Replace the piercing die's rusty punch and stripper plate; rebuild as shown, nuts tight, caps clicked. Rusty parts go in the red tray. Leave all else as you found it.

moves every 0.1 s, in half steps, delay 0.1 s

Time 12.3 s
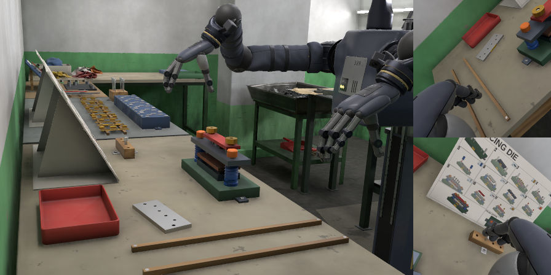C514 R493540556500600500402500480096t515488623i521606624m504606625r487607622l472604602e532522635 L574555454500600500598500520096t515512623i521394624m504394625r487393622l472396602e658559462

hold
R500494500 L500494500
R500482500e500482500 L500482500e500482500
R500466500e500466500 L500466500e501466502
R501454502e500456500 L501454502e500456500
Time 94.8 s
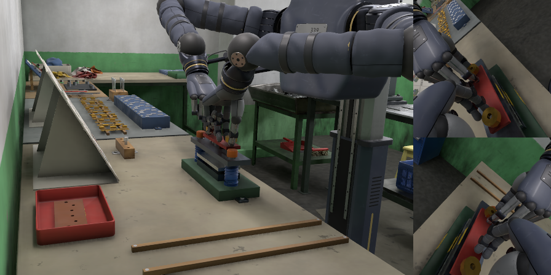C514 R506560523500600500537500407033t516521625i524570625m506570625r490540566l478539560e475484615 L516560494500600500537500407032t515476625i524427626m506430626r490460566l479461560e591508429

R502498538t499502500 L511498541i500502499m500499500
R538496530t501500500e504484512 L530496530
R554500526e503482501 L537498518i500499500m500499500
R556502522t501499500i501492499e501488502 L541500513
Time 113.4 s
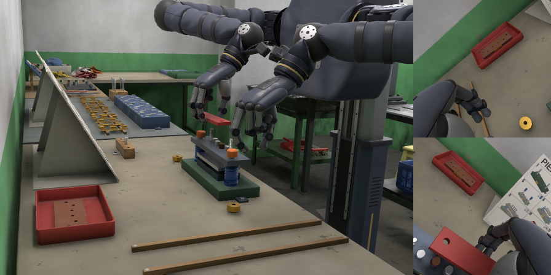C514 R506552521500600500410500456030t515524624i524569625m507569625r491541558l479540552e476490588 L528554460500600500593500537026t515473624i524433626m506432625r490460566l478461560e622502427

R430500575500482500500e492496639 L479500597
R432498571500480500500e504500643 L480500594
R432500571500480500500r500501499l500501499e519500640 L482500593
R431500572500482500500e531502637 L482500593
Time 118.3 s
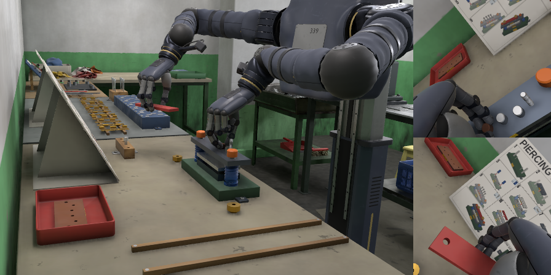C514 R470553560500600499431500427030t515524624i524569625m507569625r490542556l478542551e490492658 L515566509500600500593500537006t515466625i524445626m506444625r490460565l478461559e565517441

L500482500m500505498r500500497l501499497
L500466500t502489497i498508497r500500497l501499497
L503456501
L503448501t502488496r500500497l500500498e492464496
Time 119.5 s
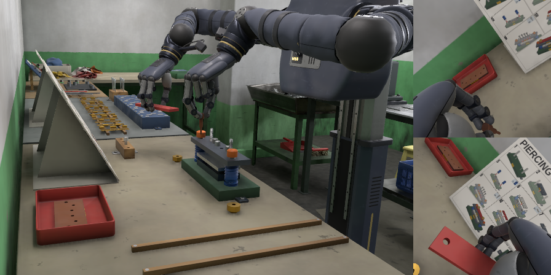C514 R470553560500600500431500427030t515524624i524569625m507569625r490542556l478542551e490492658 L500546491501600500590499543005t514465624i524446626m506444625r490458556l478459551e569505436

L433528420499492503500e509506496
L433528420498492501500
L433526420498492501500
L433528417499492503500
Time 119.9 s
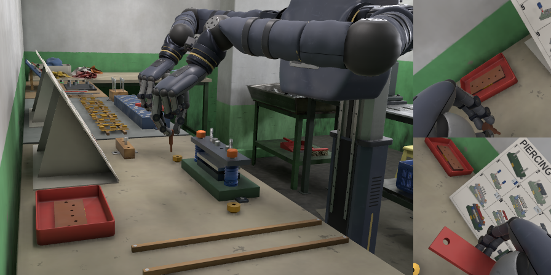C514 R470553560500600499431500427030t515524624i524569625m507569625r490542556l478542551e490492658 L485552474501600500587499549004t515464624i525446626m506444625r490457556l478458551e571506436

L433528417499490503500
L433528420498490501500e474506515
L434528422498492501500e468506520
R500498500 L434526422499492503500e461508524
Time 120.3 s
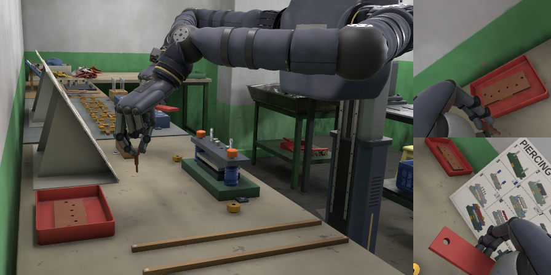C514 R470553560500600500431499427030t515524624i524569625m507569625r490542556l478542551e490492658 L470558456501600500584499555004t515464624i525446626m506444625r490457556l478458551e567509438

L437526427499490503500e459506528
L446526435498492501500
L463532457498496501500
L482538481i497510496
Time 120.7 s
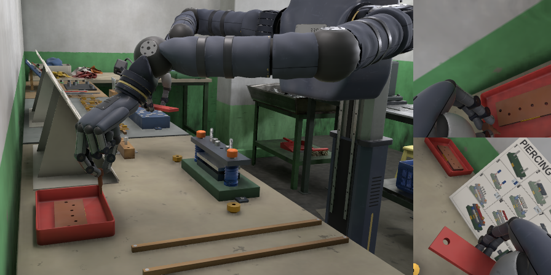C514 R470553560500600500431500427030t515524624i524569625m507569625r490542556l478542551e490492658 L457564440501600501580499559004t515464624i525446626m506444625r490457556l478458551e558510445

L495526493
L498508501
L499500503
L499500503498500501500
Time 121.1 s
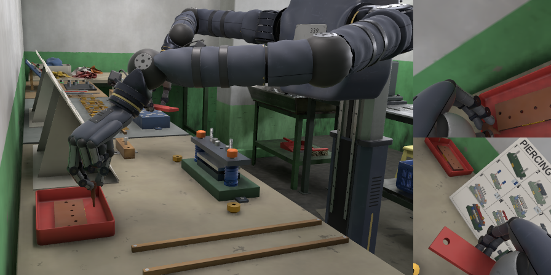C514 R470553560500600500431500427030t515524624i524569625m507569625r490542556l478542551e490492658 L455568439500600501580499559004t515464624i525446626m506444625r490457556l478458551e556513447

hold
hold
L503504501500518500500
L506512501500538500500
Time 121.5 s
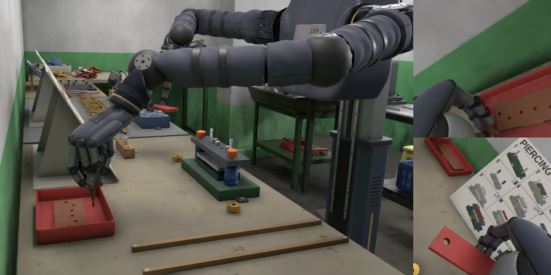C514 R470553560500600499431500427030t515524624i524569625m507569625r490542556l478542551e490492658 L455568439500600500582500558004t515464624i525446626m506444625r490457556l478458551e556513447

L507518503500552500500
L507518503500556500500
L507516503501548502500
L506518501501534502500
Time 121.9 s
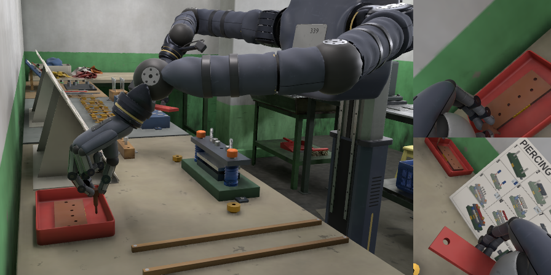C514 R470553560500600499431500427030t515524624i524569625m507569625r490542556l478542551e490492658 L456572440500600500597500523004t515464624i525446626m506444625r490457556l478458551e560515445

L503522501500518500500
L501526502
L500522510
L494512516
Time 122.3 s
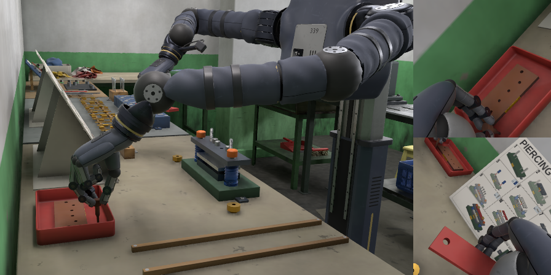C514 R470553560500600499431500427030t515524624i524569625m507569625r490542556l478542551e490492658 L457578440500600500599500512004t515464624i525446626m506444625r490457556l478458551e560518445

L493510522e490498507
L493512525
hold
L499506506
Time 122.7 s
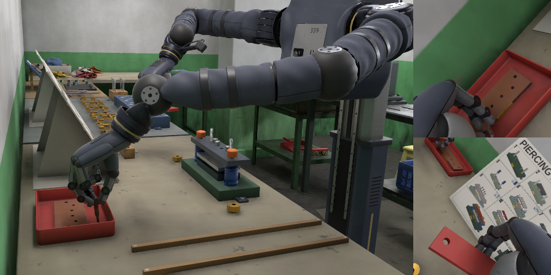C514 R470553560500600499431499427030t515524624i524569625m507569625r490542556l478542551e490492658 L455579445500600500599500511004t515464624i525446626m506444625r490457556l478458551e559518447

hold
Lt504486496i496510496
Lt503490497i497508497m500505498
L501506502t501496499i499503499m500502499
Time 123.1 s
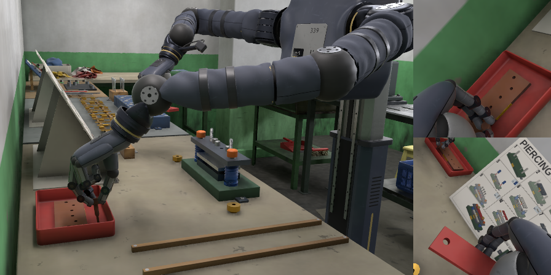C514 R470553560500600499431500427030t515524624i524569625m507569625r490542556l478542551e490492658 L455579445500600500599500512004t515464624i525446626m506444625r490457556l478458551e558519447

Lt500501500i501500500m500499500
L502506499t499502500i500498500m500498500
Lt499503500i500497500m500496501
L503502498t500504499i500496499m500496500
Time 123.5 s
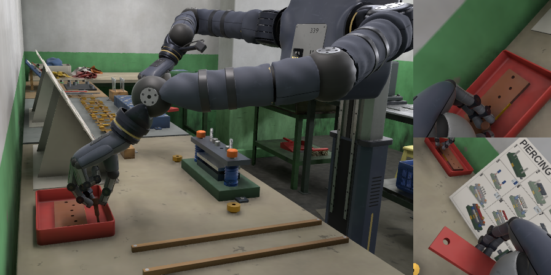C514 R470553560500600499431500427030t515524624i524569625m507569625r490542556l478542551e490492658 L455580445500600500599500512009t515466624i526444626m506442625r490457556l478458551e558519447

Lt500509500i500486499m500490500r500502504l500502504
Lt500506500i499489499m500493500l500501503
L500494500i498493500r500502507l501502505
L501472502i498500500r500500504
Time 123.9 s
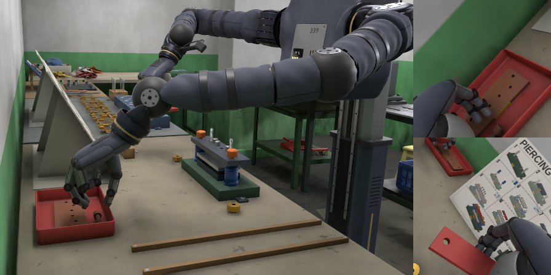C514 R470553560500600499431500427030t515524624i524569625m507569625r490542556l478542551e490492658 L455580445500600500599500512026t515473624i525432625m506433625r490459559l478460554e558519447

L501448509i499501500r500500504l500500502
L505440538500504500500r500500502l500500502
L507446573500508500500r500500502
L507458595500510500500r500500502
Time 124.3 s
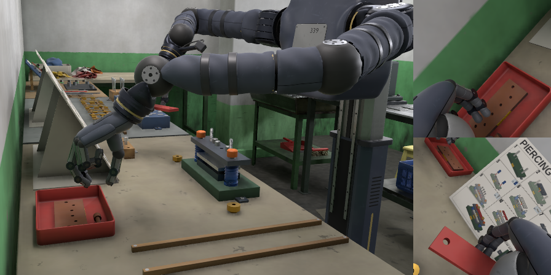C514 R470553560500600500431500427030t515524624i524569625m507569625r490542556l478542551e490492658 L456569451500600500600500510026t515474624i524433625m506433625r490459564l478460557e559515445

L506472603502510499500l500500502e488482504
L503478607502510499500r500501501
L504476604500512500500
L502476605500512500500l501500501
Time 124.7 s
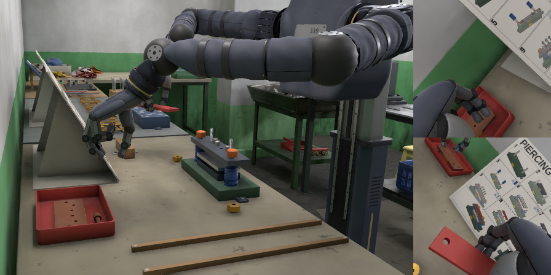C514 R470553560500600500431500427030t515524624i524569625m507569625r490542556l478542551e490492658 L457563474500600500600500502026t515474624i524433625m506433625r490459566l478461559e558512445

L499476605500512500500
L499484608500512500500
L496492607502510499500e460492537
Rt504532488i499484496r500501500 L495500608502510499500
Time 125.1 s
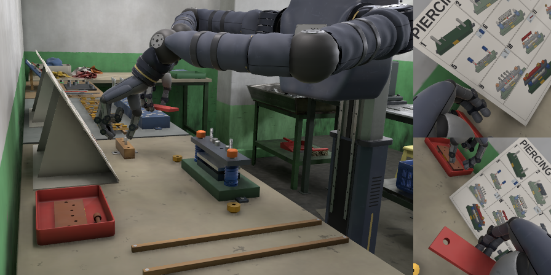C514 R470553560500600500431500427030t515524624i524569625m507569625r490542556l478542551e490492658 L457559497500600500600500493026t515474624i524433625m506433625r490460566l479461560e551511451

L491506606500512500500
L491514606500512500500
L489516607500512500500
L486516607500510500500
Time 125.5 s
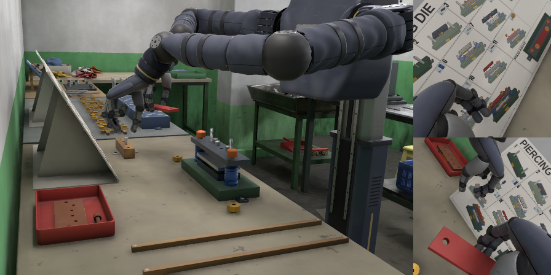C514 R470553560500600500431500427030t516524624i525569625m507569625r490543556l478542551e490492658 L455561521500600500599500484026t515474624i524433625m506433625r490460566l479461560e542512462

L483516606500510500500e462504572
L482516605501512502500e463500577
L479514604501512502500
L481514596500510500500
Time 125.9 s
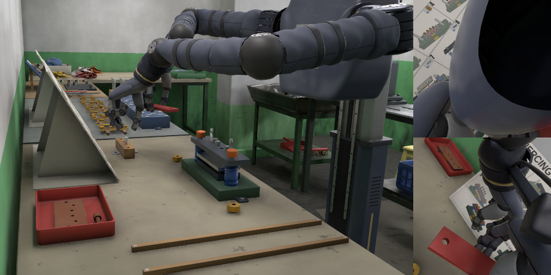C514 R470553560500600500431500427030t516524624i525569625m507569625r490543556l478542551e490492658 L452564545501600500597499476026t515474624i524433625m506433625r490460566l479461560e533513479

L488508560
Ri497484495 Lt503500500
R497496495503498501500 L505498507
Lt502501501
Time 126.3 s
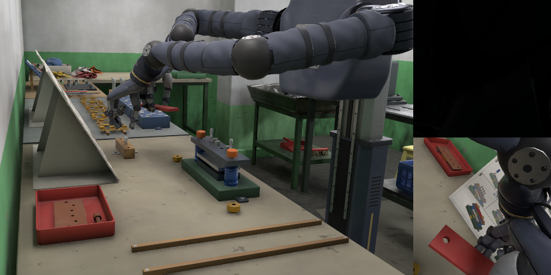C514 R470554560500600499431499428030t518523624i524568625m507567626r490543556l478542551e491492659 L449566555502600501596498472025t514473624i524433625m506433625r490460566l479461560e530515491

L505500507496500505500
Lt501502501
hold
R497496499 L506498505495498503500t501501500
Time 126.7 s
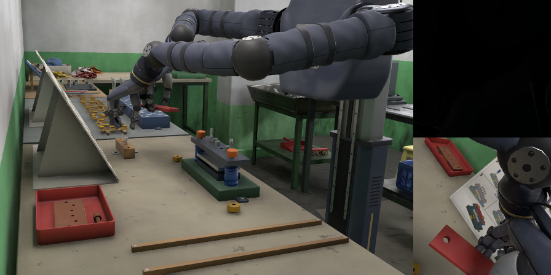C514 R470554560500600499431499427030t518523624i523568625m507567626r490543556l478542551e491492659 L449566555502600502596499471026t515474625i524433625m506433625r490460566l479461560e530515491

R504494517
R511494536
R514496556
R515496565 Lt499500499
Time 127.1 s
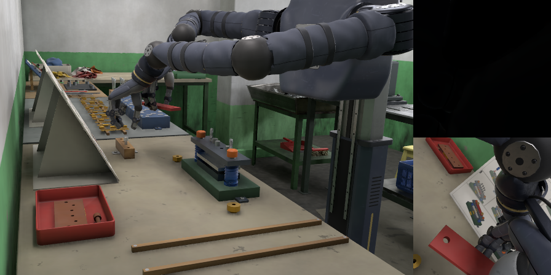C514 R472553566499600499431499427030t517523624i523568625m507567626r490543556l478542551e494493663 L449566556501600501596499472027t516474625i524433625m506433625r490460566l479461560e530515491

R511496568
R503496568 L499500498
R491498579 L498502511
R479498590 L495504528498502501500
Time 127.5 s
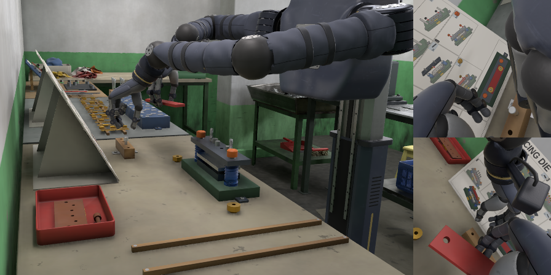C514 R473553581500600500431500427030t517523624i523568625m507567626r490543556l478542551e508497676 L449566556500600500596500472026t515474624i524433625m506433625r490460566l479461560e530514491

R472500597 L493504536
R473500594e579526533 L494504541497502502500
R478500574 L493506536
R485498549 L495504528499502503500
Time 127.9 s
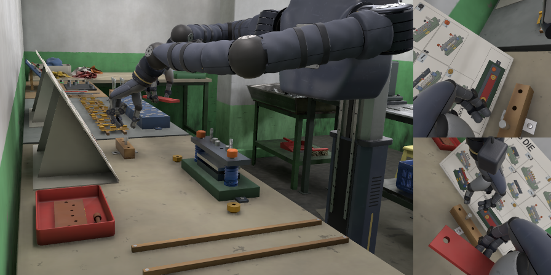C514 R467553602500600499431499427030t517523624i523568625m506567626r490543556l478542551e527502686 L448567564499600498596500471027t515474624i524433625m506433625r490460566l479461560e528515499

R493498525 L496502512
hold
hold
hold
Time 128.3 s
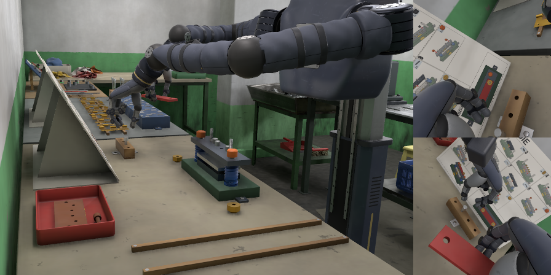C514 R466553607500600500431500427030t517523624i523568625m506567626r490543556l478542551e532503687 L447568567498600498595501470027t515474624i524433625m506433625r490460566l479461560e528515503

L503514501
L503528501
R500498500t501533488i499484495 L502530499
L502526499
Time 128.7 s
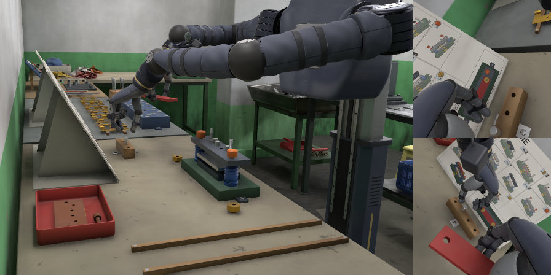C514 R466553607500600500431500427030t517523624i523568625m506567626r490543556l478542551e532503687 L447572567498600498595501470027t515474624i524433625m506433625r490460566l479461560e528517503

L503524501
L501522502
L500512500
hold
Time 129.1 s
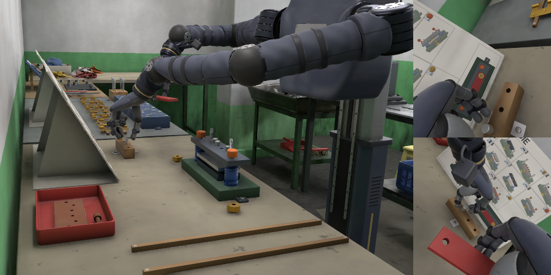C514 R466553607500600500431500427030t516523624i524568625m507568626r490543556l478542551e532503687 L447577567498600498595501470027t515474624i524433625m506433625r490460566l479461560e529520504

L502500496
hold
Lt500497500i500504500m500504500
L500500500m500505500
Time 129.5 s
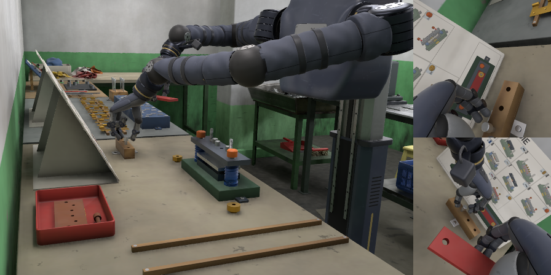C514 R466553607500600500431500427030t516523624i524568625m507568626r490543556l478542551e532503687 L447577566498600498595501470026t515474624i524433625m506433625r490460566l479461560e529520504

Lt500497500i500505500m500505500
Lt500497500i500505500m500505500
Rt503533488 L502500499t500497500i500505500m500505500
Lt500497501i500505500m500505500
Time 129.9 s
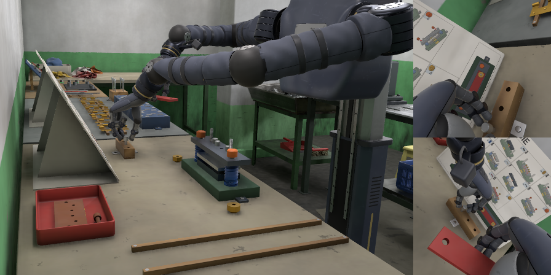C514 R466553607500600500431500427030t516523624i524568625m507568626r490543556l478542551e532503687 L447577567498600498595501470016t516470624i524439625m506440625r490460566l479461560e529520504

Lt499497501i500505500m500505500
Lt499496500i500505500m500505500
Lt500494500i500505500m500505500
Lt500497499i500502499m500501499
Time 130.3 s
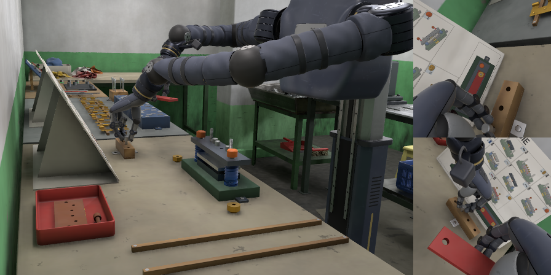C514 R466553607500600500431500427030t516523624i524568625m507568626r490543556l478542551e532503687 L447577566498600498595501470008t515468625i524444626m506445626r490460566l479461560e529520504

Rt504534488 L501500502t501492498i499503499m500503498r500500499l500500499
Lt501487495i498505497m499506496r500500497l500500497
L500496500t501486496
L502484499t501490497i499505498r500500497l501500497
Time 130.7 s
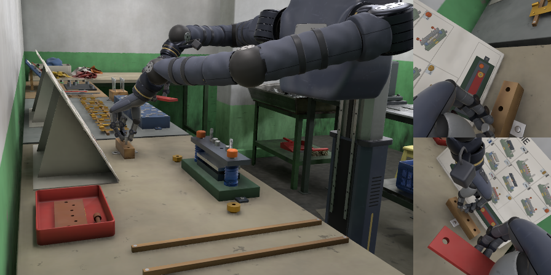C514 R466553607500600500431500427030t517523624i525568625m507568626r490543556l478542551e532503687 L447577567498600498595501470006t515466624i524445625m506445625r490460564l479461558e529520504

L502468499m500505498r500500497l501499498e494478492
L502454499l501499498
L503444498r500500497l500500498
L510430490
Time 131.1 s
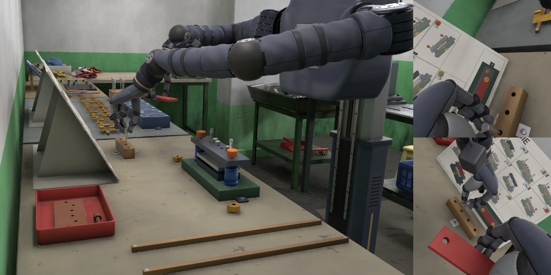C514 R466553607500600500431500427030t517523624i525568625m507568626r490543556l478542551e532503687 L447570567498600498595501470006t515465624i524445625m506445625r490460561l479460555e528516503

L522422480r500499497l500500498
L546440461500488500500e507468432
L565464443501478497500t501488496i498507497m500506497l500499498
L575476436501476497500t501487496m500507497r499499498
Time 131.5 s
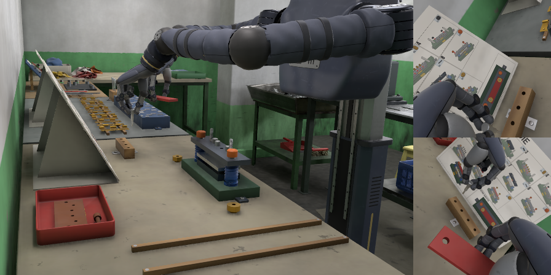C514 R466554607500600500431500427030t517523624i525568625m507568626r490543556l478542551e532503687 L455556560498600498597502476005t515465624i524445625m506445625r490459558l479460553e528509493

L579480435502476499500t501486495i498508497
L579482435502478499500r500499499l500499499
L578482437501478497500r500498499e531490432
L578482437498478497500e533488436
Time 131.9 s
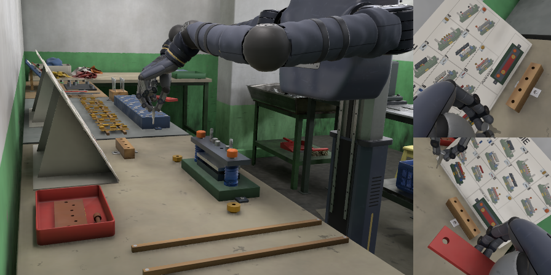C514 R466553607500600500431500427030t517523624i525568625m507568626r490543556l478542551e532503687 L472551546498600499600502493005t515465624i524445625m507445625r490458556l478459551e534509474

L578482437499478498500e536488439
L577482435501478497500
L577482435501478497500
L577482435501478497500
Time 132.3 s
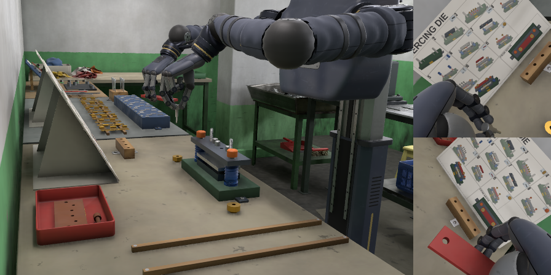C514 R466554607500600500431500427030t517523624i525568625m507568626r490543556l478542551e532503687 L488547532499600499599501510005t515465624i524445625m507445625r490457556l478458551e542506460

L579482435501478497500
Rt504534488i497484495 L578482437501478497500e550488449
L574486439501478497500e550484453
L564492448501480497500e544496465
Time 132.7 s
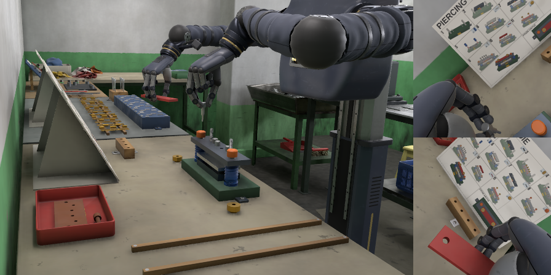C514 R466553607500600500431500427030t518523624i524568625m507567625r490543556l478542551e532504687 L505543517499600500596501527005t515465624i524445625m507445625r490457556l478458551e553505448

L551504458499482498500e537506472
L534530472e530516480
L517550486t501489497i498507498m499506497
L507552495t501490497i499506498
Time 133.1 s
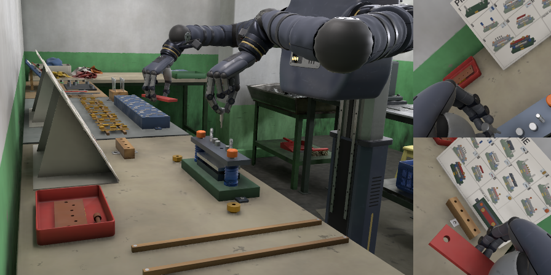C514 R466554607500600500431500427030t519523624i523568625m507567625r490543556l478542551e532503687 L515547509500600500593500536005t515465624i524445625m507445625r490457556l478458551e562506441

L503544498t501491497m499505497
L502526499
Li498505498
L500500500500498500500
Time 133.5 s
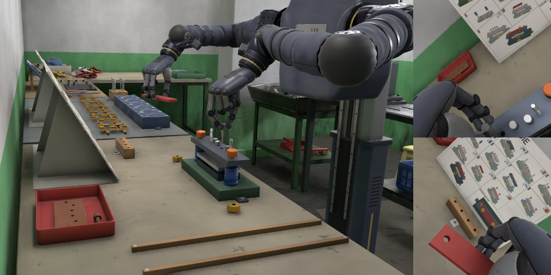C514 R466553607500600500431500427030t519523624i523568625m507567625r490543556l478542551e532503687 L515554509500600500593500536005t515466624i524445625m506446625r490457556l478458551e564511441

hold
hold
Rt501533488 L502498499
L503498501
L501502502
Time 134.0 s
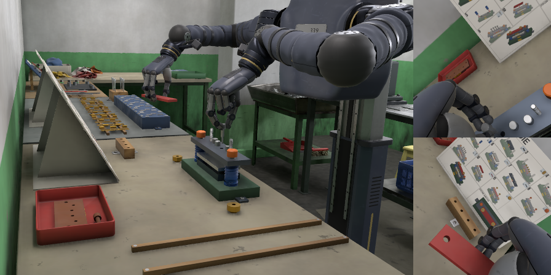C514 R466553607500600500431500427030t518523624i523568625m507567625r490543556l478542551e532503687 L515554509500600500593500537005t515466624i523445625m506446625r490457556l478458551e564511441

L500506500501502502500
L502510499504500502500
L502512499
L502510499
